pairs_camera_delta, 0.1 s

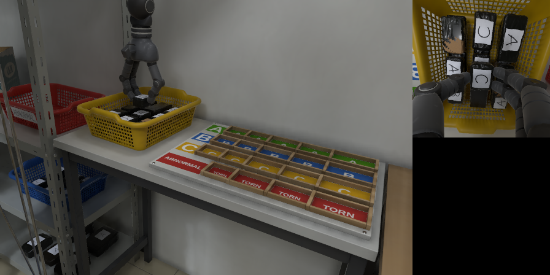R -199 -133 1020, -5 92 40, -87 -24 44, 40, tips 0 -31 176, 15 31 178, -15 31 178. Base. Camera 398, 5 -92 -39

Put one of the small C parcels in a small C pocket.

position x=+13 y=-22 z=-19 rotation rx=+0.2 ry=-4.6 rz=-1.9 grip=-15 thumb thumb_x=+0 thumb_y=+7 thumb_z=-1 index index_x=+0 index_y=-5 index_z=-1 middle middle_x=+0 middle_y=-5 middle_z=-1 | base forward=+0 left=+0 turn_left=+0.0
